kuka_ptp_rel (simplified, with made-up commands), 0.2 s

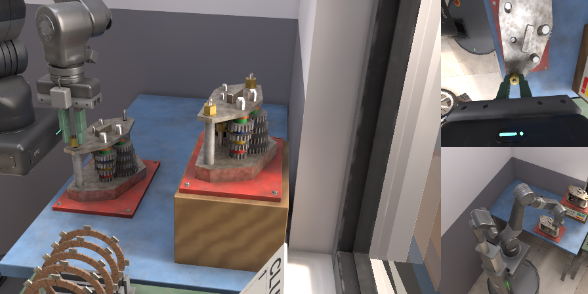R joints 31 26 103 0 51 -117, 360 -257 150, 0 0 -100, 100 -7 0, 18. Torso joints 472. Base. Camera 748 -1104 566, -10 90 -44, 99 12 3

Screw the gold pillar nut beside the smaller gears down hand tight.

PTP_REL {A1 0.06, A2 -0.01, A3 0.01, A4 0.07, A5 0.00, A6 23.96}
GRIP(8.6)
